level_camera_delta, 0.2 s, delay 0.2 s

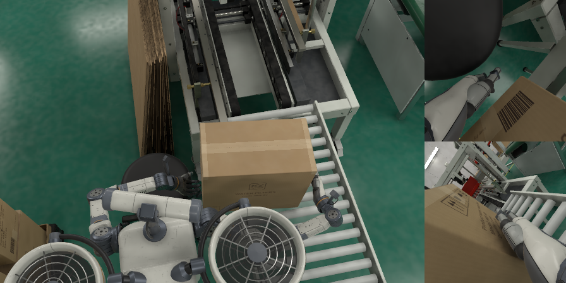R 326 1515 703, -86 13 49, 51 24 83, 30, tips 56 104 74, 27 144 97, 4 154 102, -18 145 97, -40 122 85. L -62 1703 765, 98 19 10, 21 -95 -23, 0, tips 64 -96 79, 23 -80 105, 5 -84 111, -13 -79 106, -32 -69 91. Camera 2335, -1 87 50, 100 1 0

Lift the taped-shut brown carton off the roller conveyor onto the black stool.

R478503554500489504501t500500500i499499500m500500500r500500500l500500500 L542499503499498505500t500500499i500500500m500500500r500500500l500500500
